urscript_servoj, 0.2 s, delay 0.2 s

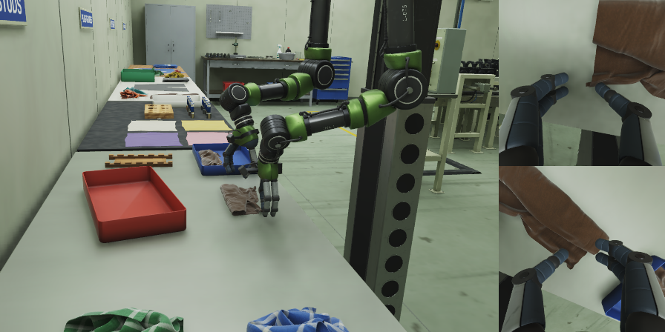R joints -21 -8 93 31 -94 64, 367 -64 897, 16 -3 -99, 69 -71 14, 40, tips 0 -29 145, 12 28 147, -12 28 147. L joints -12 -17 91 33 -70 91, 320 129 842, 1 14 -99, -1 -99 -14, 40, tips 0 29 146, 12 -28 147, -12 -28 147. Torso joints 830. Base. Camera 637 1257 1316, -22 -93 -29, -98 21 4
servoj([-0.3651, -0.1444, 1.6255, 0.5436, -1.6442, 1.1156]) # right
rq_move(175) # right
set_thumb([0.000, -0.029, 0.145]) # right
set_index([0.012, 0.028, 0.147]) # right
set_middle([-0.012, 0.028, 0.147]) # right
servoj([-0.2181, -0.3010, 1.5946, 0.5844, -1.2190, 1.5954]) # left
rq_move(175) # left
set_thumb([0.000, 0.029, 0.146]) # left
set_index([0.012, -0.028, 0.147]) # left
set_middle([-0.012, -0.028, 0.147]) # left
set_torso([0.830])
set_base([0.000, 0.000, 0.0000])

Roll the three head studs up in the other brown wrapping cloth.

rq_move(173) # right
set_thumb([0.000, -0.029, 0.146]) # right
set_index([0.012, 0.029, 0.147]) # right
servoj([-0.2241, -0.3273, 1.6129, 0.5842, -1.2102, 1.5965]) # left
rq_move(173) # left
